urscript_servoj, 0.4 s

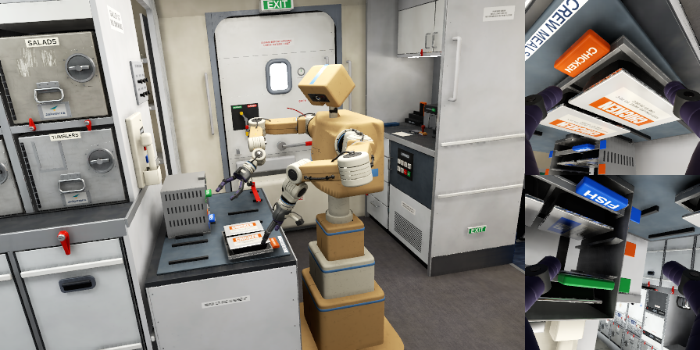R joints 93 22 -103 109 -37 -49 31, 521 -31 161, 75 39 -53, -53 84 -13, 90, tips 0 -54 146, 0 53 147. L joints 100 70 -108 129 -52 -11 17, 377 286 89, 36 -33 -87, 62 78 -4, 90, tips 0 54 146, 0 -53 147. Torso joints 517. Base. Camera 560 1518 713, -13 -95 -30, -98 16 -8
servoj([1.6240, 0.3807, -1.7997, 1.9072, -0.6455, -0.8486, 0.5429]) # right
rq_move(72) # right
set_thumb([0.000, -0.054, 0.146]) # right
set_index([0.000, 0.053, 0.147]) # right
servoj([1.7498, 1.2236, -1.8895, 2.2512, -0.9045, -0.1920, 0.2886]) # left
rq_move(73) # left
set_thumb([0.000, 0.054, 0.146]) # left
set_index([0.000, -0.053, 0.147]) # left
set_torso([0.517])
set_base([0.000, 0.000, 0.0000])

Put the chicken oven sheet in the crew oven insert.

servoj([1.6455, 0.3991, -1.8348, 1.8318, -0.5459, -0.5256, 0.2851]) # right
rq_move(73) # right
set_thumb([0.000, -0.055, 0.146]) # right
servoj([1.7463, 1.2426, -1.8755, 2.0092, -0.8712, 0.1130, -0.1674]) # left
rq_move(72) # left
set_base([0.000, 0.000, -0.0002])
